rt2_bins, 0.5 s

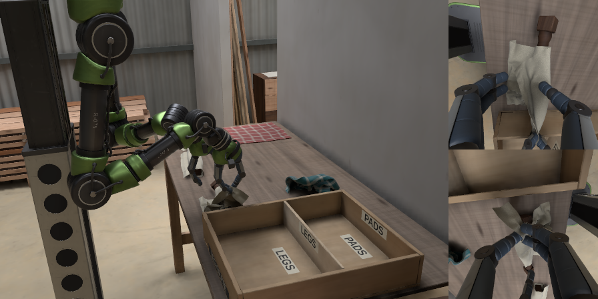R 392 -165 130, 5 5 -100, -100 2 -5, 0, tips 0 -8 145, 12 4 145, -12 4 146. L 353 -32 110, 10 -5 -99, 99 0 10, 50, tips 0 34 146, 12 -33 147, -12 -33 147. Base. Camera 96 -1283 685, 23 91 -35, 96 -26 -4

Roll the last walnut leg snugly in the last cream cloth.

0 128 128 128 128 128 128 255 128 128 128 128 128 128 128 128 128 154 152 125 128 137 128 154 128 128 128 128 128 128 128 128 128 128 128 128
